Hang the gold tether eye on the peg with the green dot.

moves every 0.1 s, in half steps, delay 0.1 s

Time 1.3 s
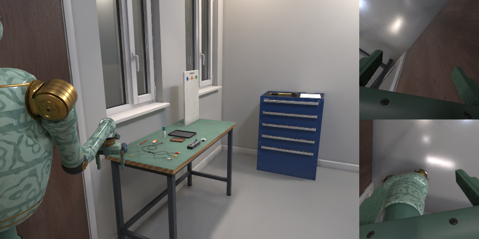C514 R411634559500600500600500494110e396596490 L317635561501600499400501505110e273591504

hold
E510502
E534506
E569511
E601516
E623520
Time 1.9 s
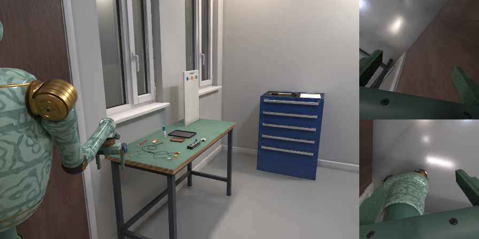C514 R411634559500600500600500494110e396596490 L317635561501600499400501505110e273591504

E627521
E613519
E583514
hold
hold
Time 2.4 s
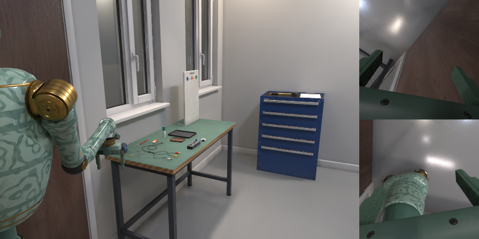C514 R411634559500600500600500494110e396596490 L317635561501600499400501505110e273591504

hold
hold
hold
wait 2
B500498500
B502493500
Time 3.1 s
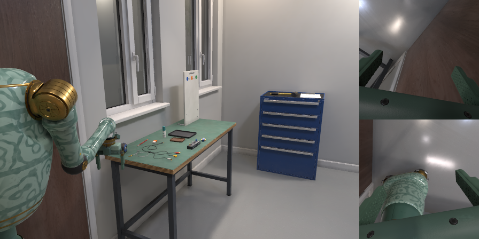C514 R411634559500600500600500494110e396596490 L317635561501600499400501505110e274591504

B504485500
B506476500
R504502500 L504500500 B508468500
B510460500
B511453500
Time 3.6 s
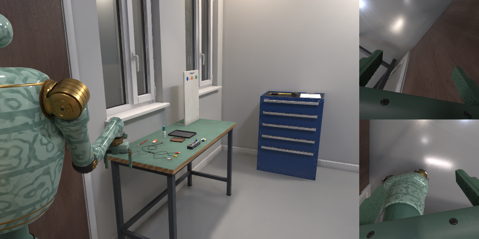C514 R425634562500600500600500494110e410596493 L331635564501600499400501505110e287591507

B513446500
B514440500
B515436500
B516433500
B517431500
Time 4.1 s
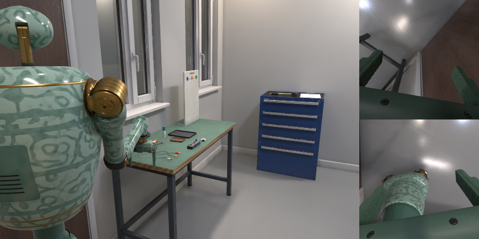C514 R457634568500600500600500494110e442596499 L363635569501600499400501505110e319591513

B517430500
B517430500
B516432500
B516435500
B515439500
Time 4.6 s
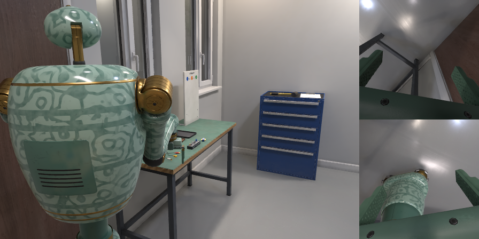C514 R493635575500600500600500494110e478596506 L399635576500600499400500505110e355591520

B514443500
R498498499 B512449500
B510456500
B509463500
B507472500
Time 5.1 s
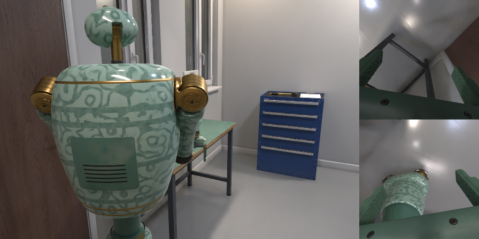C514 R517635579500600500600500494110e500596510 L423635581500600499400500505110e377591524

B505481500
B503489500
hold
B501497500
B504494501
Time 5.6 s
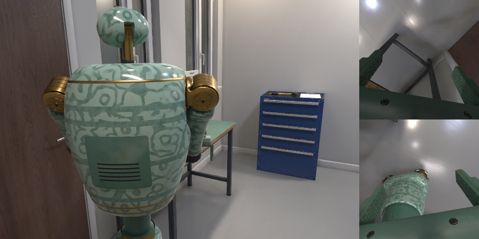C514 R524635581500600500600500494110e509596512 L430635582500600499400500505110e386591526

B506491503
B508488503
B511485504
B513482505
B515478505
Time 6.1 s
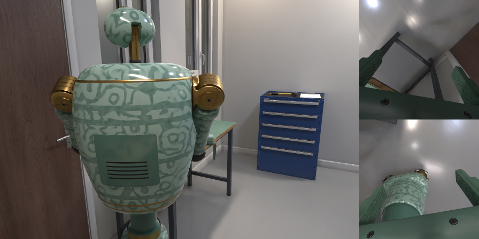C514 R529634585500600500600500496110e514596515 L435635586501600499400501503110e391591529

B516475506
B519472507
B521470507
B522467508
B523465508
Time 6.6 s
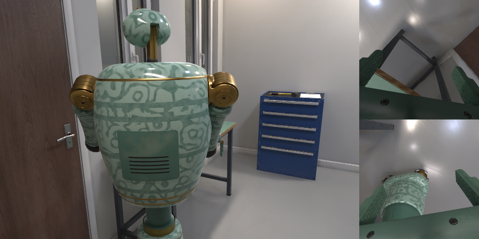C514 R541634596500600500600500498110e527596525 L447635594501600499400501501110e404591536

B525463509
B527461509
B528459510
B529458510
B530457511
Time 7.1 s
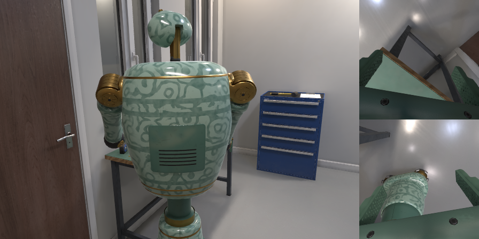C514 R557635611500600500600500501110e545596540 L463635607501600499400501498110e421591546

B531455511
B531454511
B532453511
B532453511
B532452512
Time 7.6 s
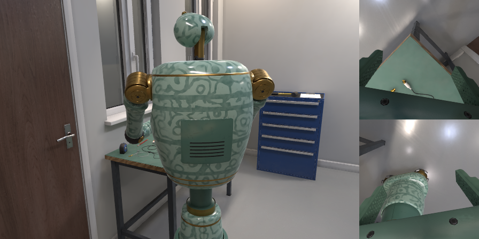C514 R576634631500600500600500505110e566596558 L482635622501600499400501494110e442591560

B532452512
B533453511
B532453511
B531454511
B531455511
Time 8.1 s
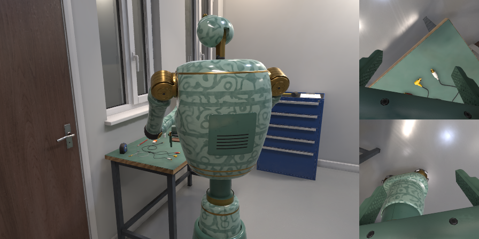C514 R596635653500600500600500510110e592596583 L503635641501600499401501489110e468591578

B531456511
B530457511
B528458510
B527460509
B526463509
